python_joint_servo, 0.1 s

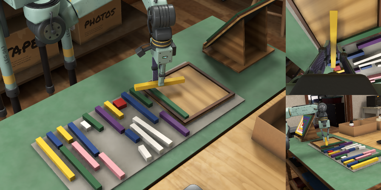R joints -84 106 80 112 -109 -93 -94, 625 191 879, 0 -1 -100, 90 -43 1, 17. Torso joints 570. Base. Camera 1419 -580 1769, -57 50 -66, 66 75 0
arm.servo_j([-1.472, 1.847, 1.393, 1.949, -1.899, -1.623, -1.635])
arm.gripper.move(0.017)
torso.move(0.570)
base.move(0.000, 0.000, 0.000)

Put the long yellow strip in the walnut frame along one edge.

arm.servo_j([-1.559, 1.847, 1.398, 1.936, -1.894, -1.630, -1.714])
arm.gripper.move(0.011)
